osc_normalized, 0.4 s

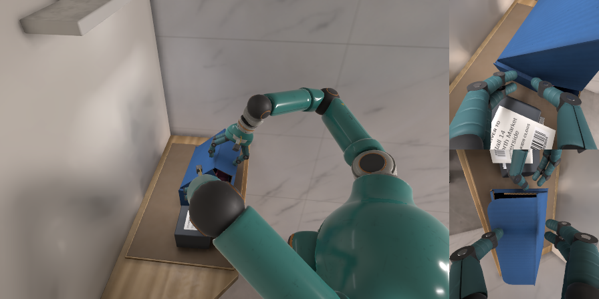R 487 -232 227, 42 13 -90, 86 25 44, 69, tips 0 -44 145, 12 43 147, -12 42 147. L 536 -130 130, 46 -50 -73, -77 -63 -5, 22, tips 0 20 146, 12 -19 146, -12 -20 146. Base. Camera 168 449 901, 32 -69 -65, -91 -42 0

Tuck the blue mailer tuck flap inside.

[0.000, 0.000, 0.000, 0.000, 0.000, 0.000, -0.10, 0.000, -0.003, 0.006, 0.000, 0.000, 0.000, 0.000, 0.000, 0.000, 0.051, -0.019, -0.040, 0.002, -0.002, -0.005, 0.64, 0.000, 0.000, 0.000, 0.000, 0.000, 0.000, 0.000, 0.000, 0.000, 0.000, 0.000, 0.000]
